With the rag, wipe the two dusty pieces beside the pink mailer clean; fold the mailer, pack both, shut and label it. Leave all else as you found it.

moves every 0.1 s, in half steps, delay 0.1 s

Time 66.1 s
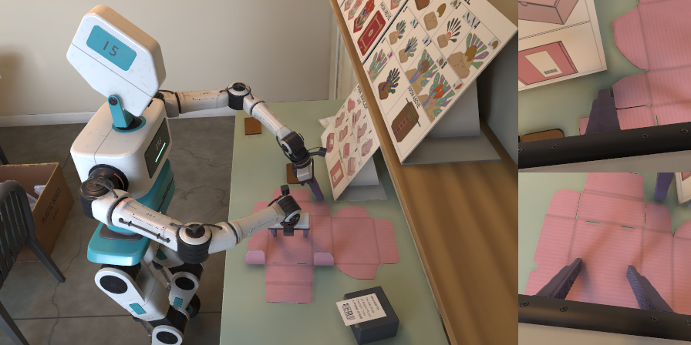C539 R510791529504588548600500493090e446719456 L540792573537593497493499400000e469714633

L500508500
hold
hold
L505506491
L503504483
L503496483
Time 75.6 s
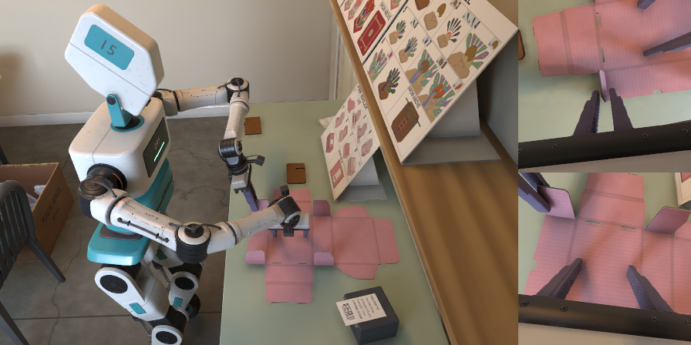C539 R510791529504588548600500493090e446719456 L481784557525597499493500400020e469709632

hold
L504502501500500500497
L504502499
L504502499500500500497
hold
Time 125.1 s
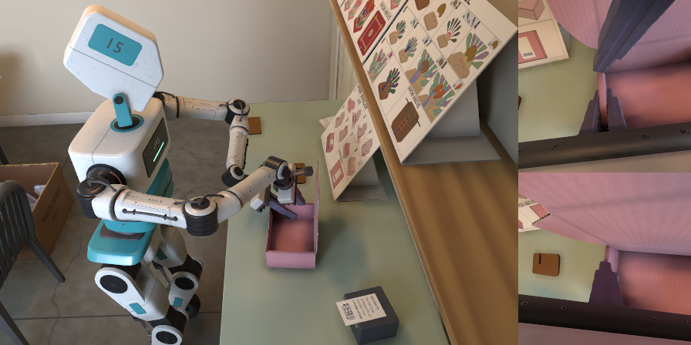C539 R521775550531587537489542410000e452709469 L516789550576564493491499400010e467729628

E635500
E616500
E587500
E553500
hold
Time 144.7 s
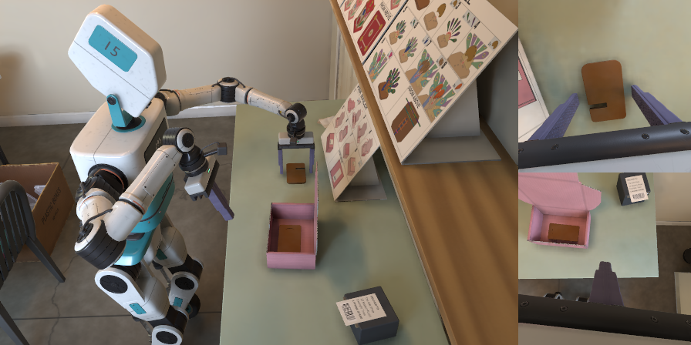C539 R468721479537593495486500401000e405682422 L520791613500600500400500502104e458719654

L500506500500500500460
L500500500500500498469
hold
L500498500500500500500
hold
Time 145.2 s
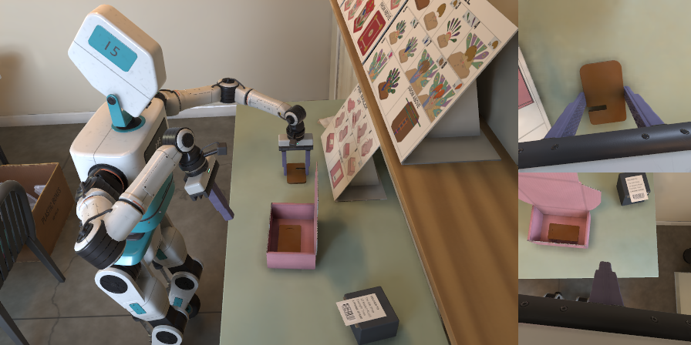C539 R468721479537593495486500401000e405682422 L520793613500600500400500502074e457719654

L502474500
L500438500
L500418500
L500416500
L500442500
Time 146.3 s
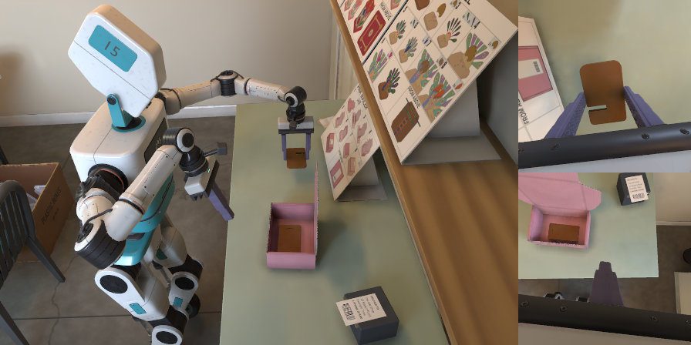C539 R468721479537593495486500401000e405682422 L520774613500600500400500503074e458712655

L486464413
L483478397500502500500
L484488393500502500500
L483492391500502500500
L481492391500502500500
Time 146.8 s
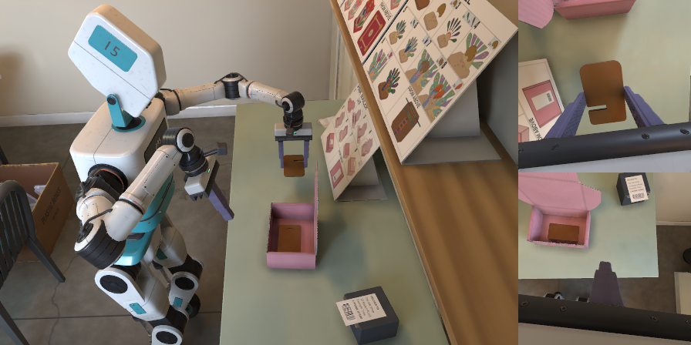C539 R468721479537593495486500401000e405682422 L517767590500600500400500504074e465710643

L481492391498502500500
L483492391498502500500
L483490391
L483490391500502498500
L484490393500504498500
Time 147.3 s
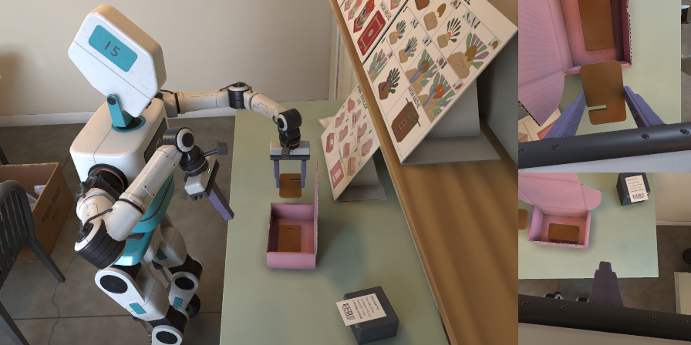C539 R468721479537593495486500401000e405682422 L512765559499600500400499506074e472709621

L484492393
L485494391
L494510401498502498500
L506532419498504498500
L509532449
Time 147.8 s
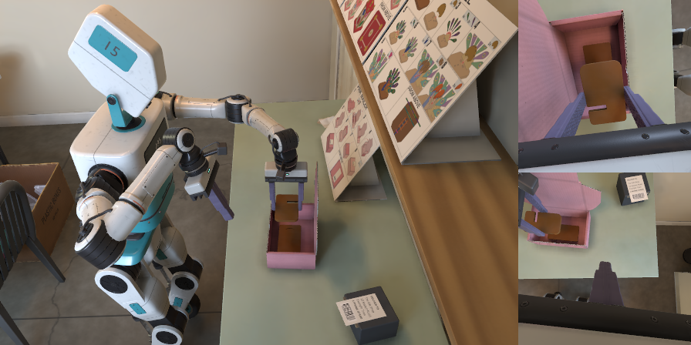C539 R468721479537593495486500401000e405682422 L508764529500600500400500508074e471706594

hold
L504502499500500498500
hold
L500500500
hold
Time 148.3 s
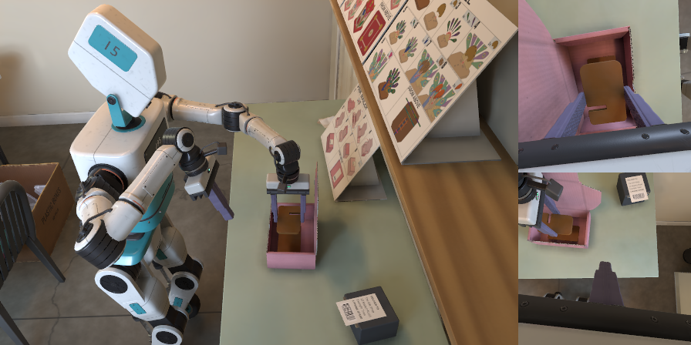C539 R468721479537593495486500401000e405682422 L509768523500600500400500509074e469707586

L500518500
L500542502
L500556502
L500558500
L500560500
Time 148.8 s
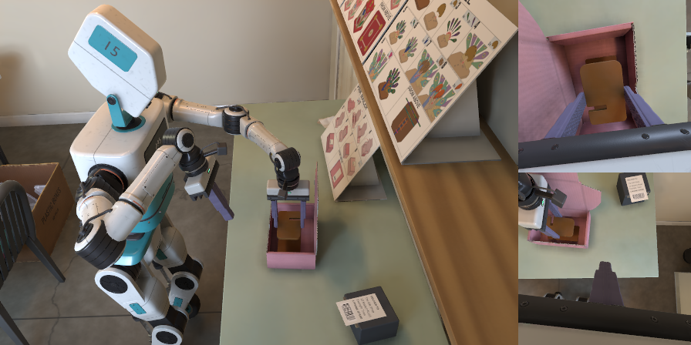C539 R468721479537593495486500401000e405682422 L509776523500600500400500509074e469711586

L500558500
L500546500
L500530500500500500514
L500514500
hold
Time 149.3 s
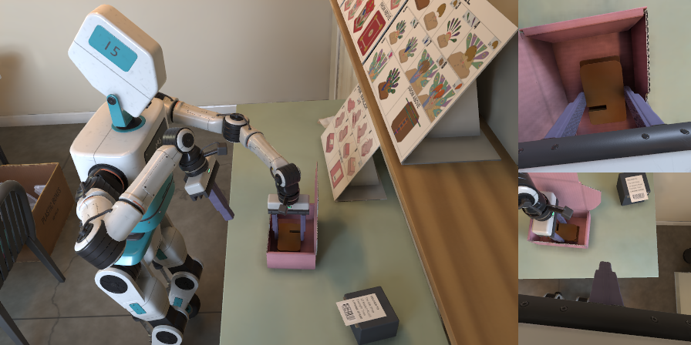C539 R468721479537593495486500401000e405682422 L509789523500600500400500509074e468718586

hold
hold
hold
hold
hold
R544512504491466506540e523498509 L500458500
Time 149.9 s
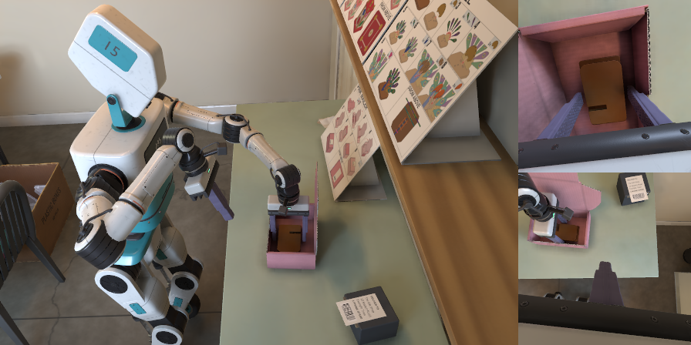C539 R468721479537593495486500401000e405682422 L509790523500600500400500509088e468718586

R588524507482430510540e550502521 L500414500
R603528509480418513540e564506530 L502400500
R601528510480418511540e568508538 L497408505500500500478
R594526507481424508540e567506542 L481428533500500498500
R588524507483430508532 L466450565499500496500
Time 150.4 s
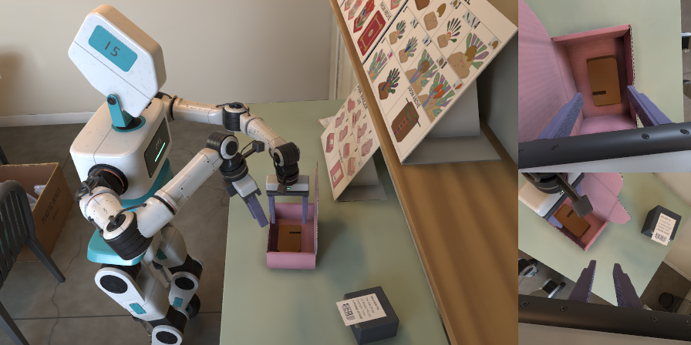C539 R491727481528596501549487414045e418683429 L508768524501600500400501509088e469708587

R591524510481428508500 L471452587499500496500
R597528511479422509500 L484442594501500496500
R595538513480420511500 L506434591501500496500
R584548518480420511500 L528430586501500496500
R557538516485440505500 L550432575501500496500
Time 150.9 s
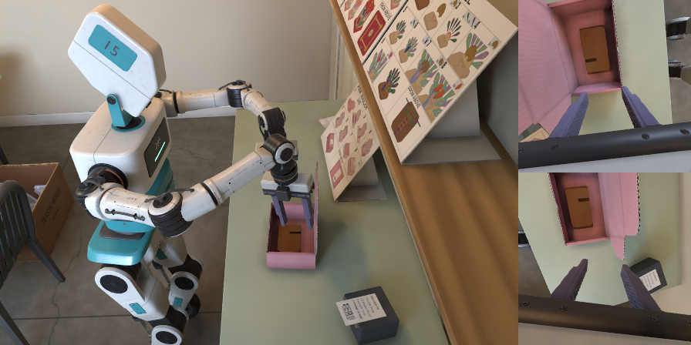C539 R516736484515599501595486472066e438685447 L505752548508600499401508509066e472702614

R524518507494474501500 L571434558501500494500
R506502499500494498500 L581452533501500494500
L585478505501500494500
L567498495501500494500
L530502497
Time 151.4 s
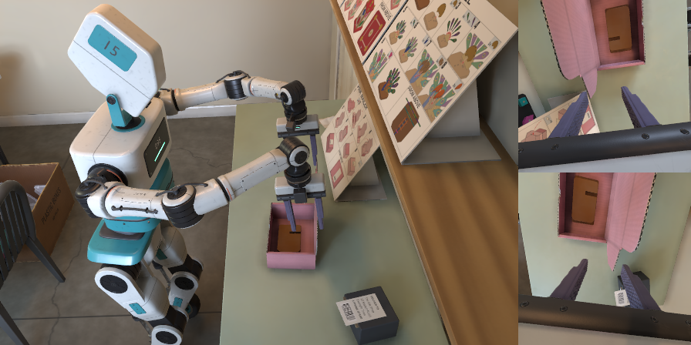C539 R521739485514599499599486492066e444687456 L525739558512599498401513509066e471694616

hold
hold
hold
hold
hold
L502502500
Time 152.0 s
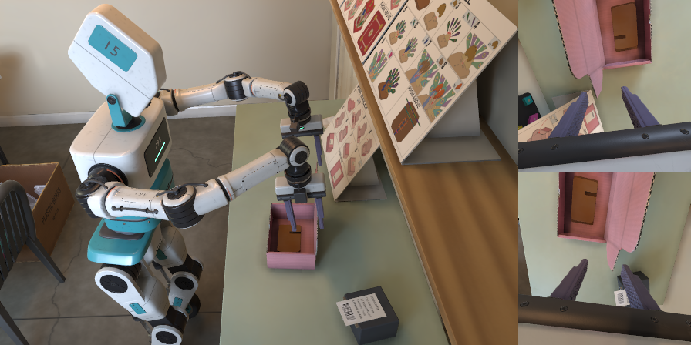C539 R521739485514599499599486491066e444687456 L527739558514599499401514509066e471694614

hold
hold
hold
R502516500 L502516500
R504532499 L504532499
R506540499 L506538499
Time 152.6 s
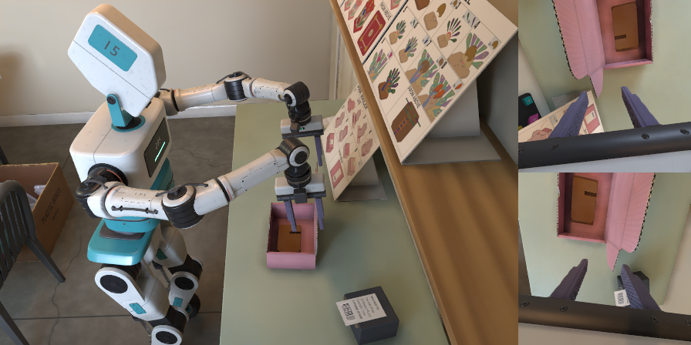C539 R521741486514599499599486491066e445688456 L528741557514599499401514509066e471695614

R506536499 L505536497
R504530499 L502530500
R502524500500500500460 L502522500500500500460
R502512500500500500460 L502512500500500500460
R502502500500500500460 L500504500500500500460
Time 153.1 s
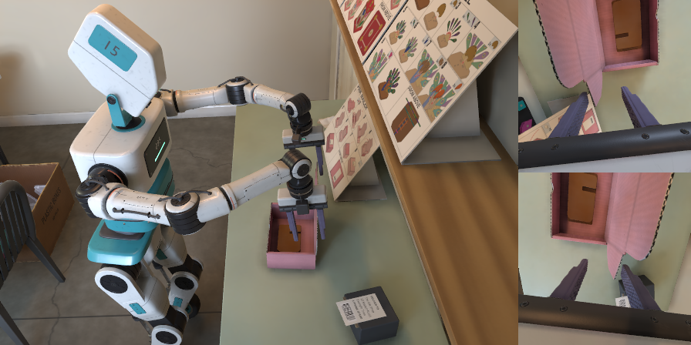C539 R522750485514599499599486491066e445692455 L529750557514599499401514509066e472699614

hold
R498500500500500500460 L500500502500500500460
R500500500500500500464 L500500500500500500474
hold
hold
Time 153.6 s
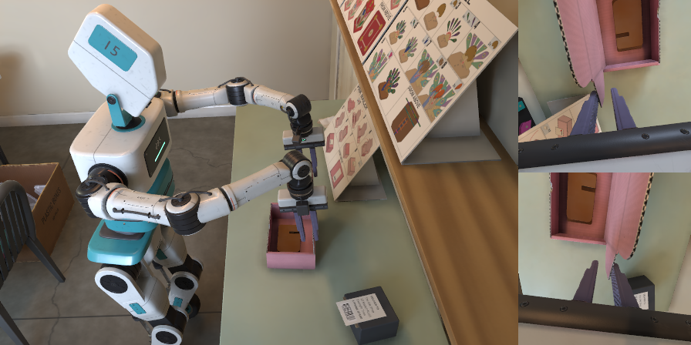C539 R523750485514599499599486491026e445693455 L529750557514599499401514509026e472699614

hold
hold
R496500501500506498500 L500500500500494500500
R486502503503534497500 L488502501495464497500
R475504508509564494500 L473504500489434496500
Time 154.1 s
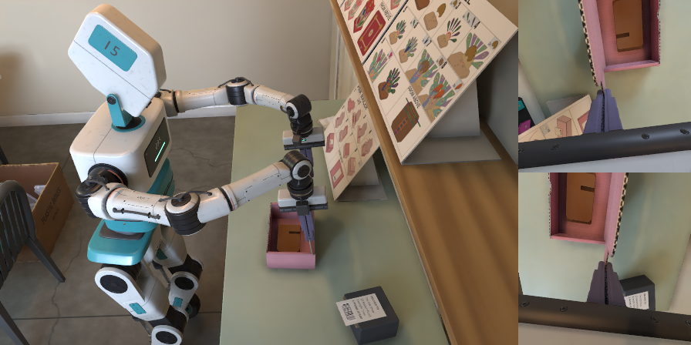C539 R522750485514599499598486489002e445692455 L529750557514599499401514507002e472700614

R470506513511578493500 L469504497487422497500
R471506517513580495500e485492479 L470504493485420497500
R476506520514580497500 L472506486485420497500
R479506523516582498500 L476504483485420499500
R483504526516582498500 L481504480484420502500
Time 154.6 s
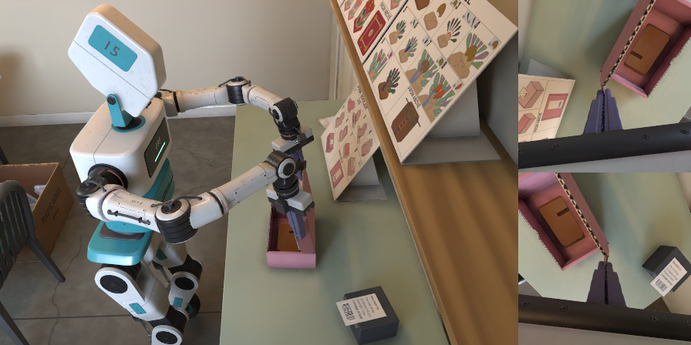C539 R515751489519598499567486427002e441691448 L521752556519598498421514440002e472702620

R490504527516580498500 L484504477484420502500
R494502528516578500500 L488502476484420502500
R496504528516574496500 L490502476484426500500
R488510519511552483500 L486510485487448487500
R477518509503526469500 L478518495491474469500
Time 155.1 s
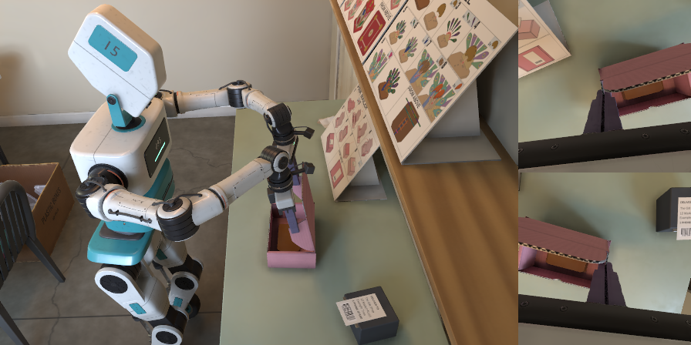C539 R513752495519598498505497400002e441691449 L517752550519598499478503402002e472704617

R468528503498510457500 L467528501493490459500
R466536502497504451500e457512446 L464536504495498452500
R467544499494502448500 L468544505496500448500
R471548498494500446500e479536472 L470548505496500446500
R477550499495500450500e495544487 L476550503496500448500
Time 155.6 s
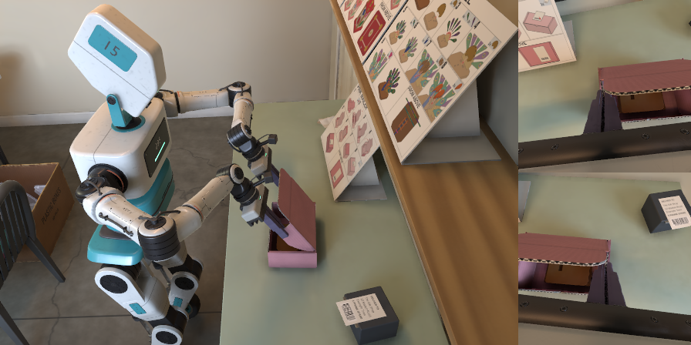C539 R505759498555583495487503401002e431695435 L510759549555584495495498400002e470711628

R484546502493500452500e514542509 L482546502497500451500e501532485
R489536513497498468500e538480541 L488534503498502466500e503508479
R494520510498498484500e554400582 L494520501500502482500e506496482
R497512507496498493500e556368619 L498510498500502490500e506488482
R505498495495498505500e522380598 L502498498502502502500e505474493
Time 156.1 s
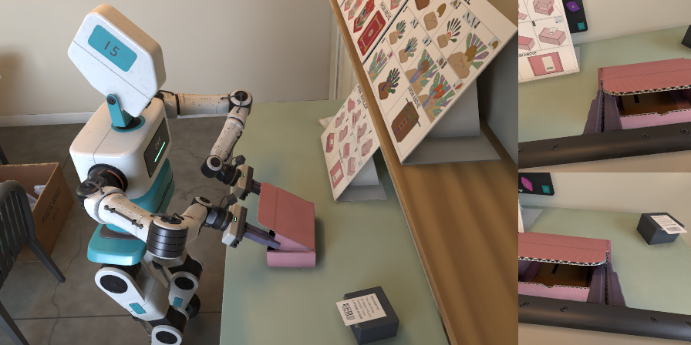C539 R500771499585552493490504401002e437693443 L505771550585552493493498400002e470717624

R511476487496498528500e468398522 L509476496506504525500e501452514
R514460489498500546518e439418475 L514462497508504543518
R509468496501500533500e456454479 L510470498503502532500
R504488501503500512500 L504488499501500512500
hold
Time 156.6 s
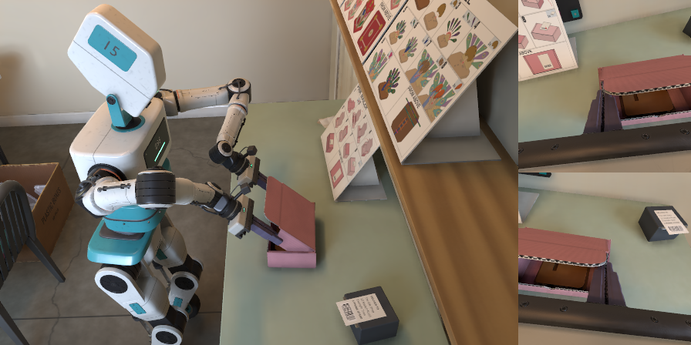C539 R501766498572569494492500400005e432668450 L506766550572569494491500400002e470706627

hold
R502498500
hold
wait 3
L500498502
hold
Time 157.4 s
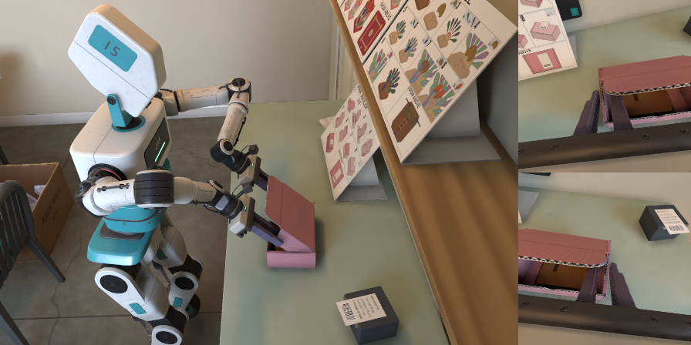C539 R502765498572569494491500400020e432668450 L506765550572570494491500400020e470706627

hold
hold
R472476504500500508500e478490483 L472476502500500508500
R448456506501500514500e459484464 L446456506501500514500
R459466501502500510500e468494466 L457466510502500510500
R483486488501500506500e476508466 L483486516499500506500
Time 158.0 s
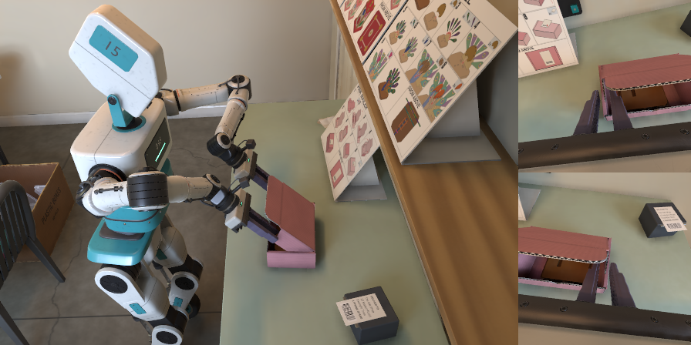C539 R496760499568573494492500400020e427666446 L501760551568573494491500400020e470703628

R494494448511500514500e438514436 L502496553489500515500
R497490413521498522540e399534400 L505488585481502527480
R526478424525486519540e415548415 L490456572474520529500
R564472448521476512540e462554449 L474424539465540526500
R590472471518470508540e509560475 L472406511461550525500
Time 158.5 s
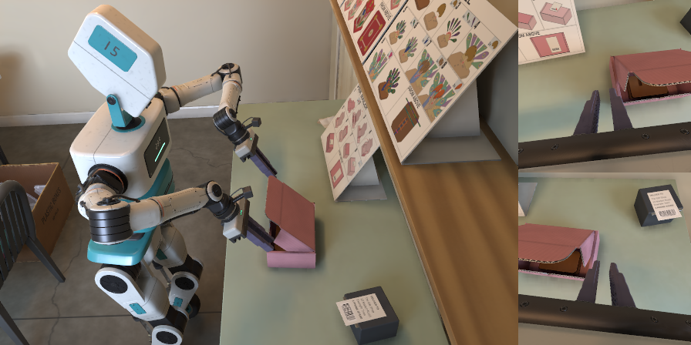C539 R496756484557582508495513401020e409674428 L498754565553582480486485402020e458702654

R604476497520466506540e550554505 L477392479457558526500
R608480525522464505540 L486390448453562527500
R600486553522464505536 L495400425451560528500
R582494580522464505500 L501428405451560528500
R552508603522462505500 L505470386451562528500
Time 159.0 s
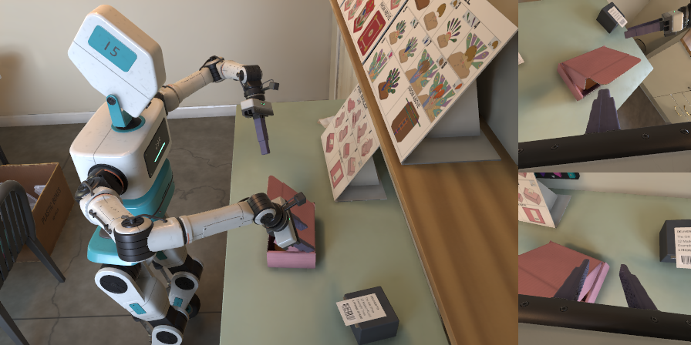C539 R523749486544580541524533409060e424688431 L493725557508570429450442436000e449703665

R527518611520464506500 L504506380453558527500
R513522595517472504500 L503522397460550521500
R504520579515478503500 L503526413467542518500
R498522574515478503500 L500524426473534514500
R491538586517472504500 L498516455484520510500
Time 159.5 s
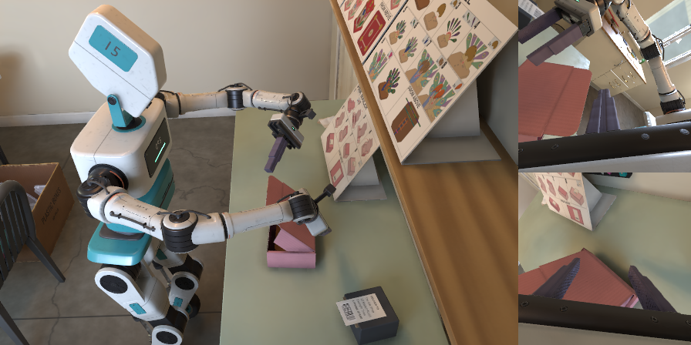C539 R531753512523572565546551427096e443701449 L494724530455534417448415493000e468718632

R482548592520468506500 L499508486495506503500
R485532561513480503500
R494510520
R500500498500500500500
R500500498 L500500498
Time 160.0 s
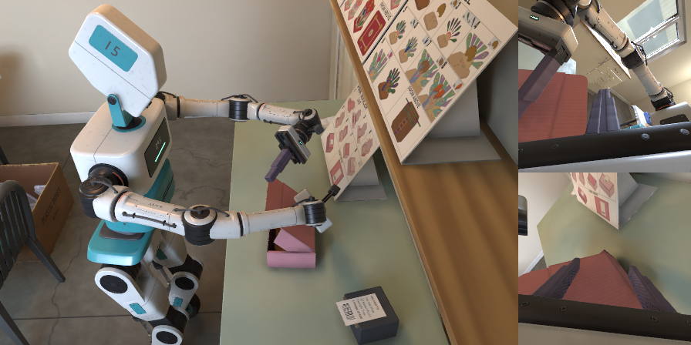C539 R528761529507564577557560445096e450711463 L494726524447525419452413505000e470721622

R500500502
hold
hold
R492522500 L484546502499500494500
R484544502 L468588503499500486500
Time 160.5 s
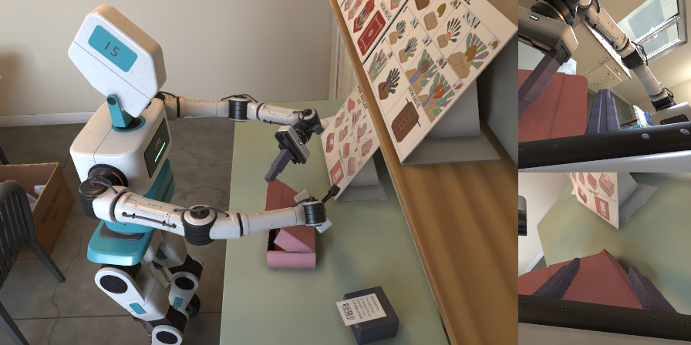C539 R528761529506564577557560445096e450711464 L494726524447526419452413504000e470721622

R488544501 L460586503497500468500
R496528499 L458566503497500449500
R496518499 L468560505496500439500
R498514500 L484560504496502435500
R498510500 L500566502495500442500
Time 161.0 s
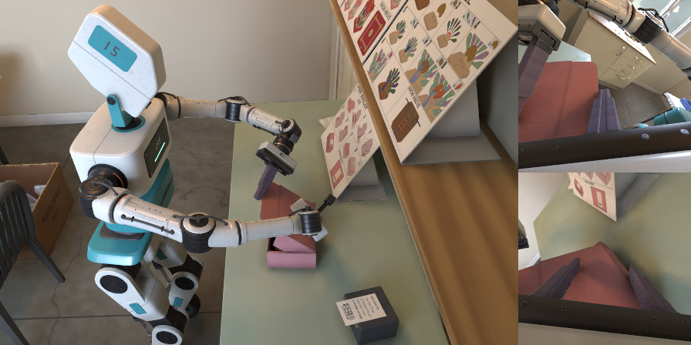C539 R526770529507564577557560445096e449716461 L485745525457538418428431506000e464730637

L515574501497500451500
L535574500498498455500
L551568499496498456500
L557556497496498454500
L553540498494496456500
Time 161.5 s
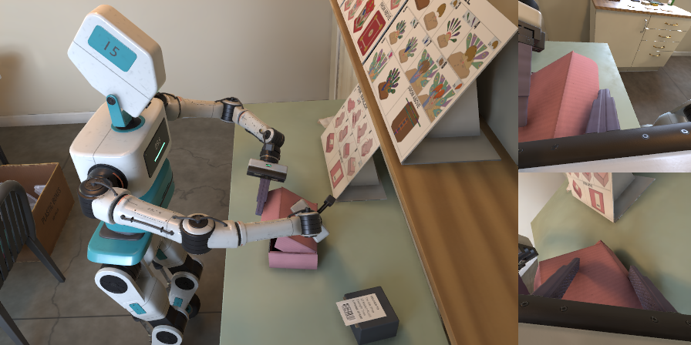C539 R527770528509564576558559444097e449716461 L485762525478552417404475510000e459736643

R489512507 L534530498496498474500
R493516504 L520522499
R492522502
R492528502 L506504501
R492530502
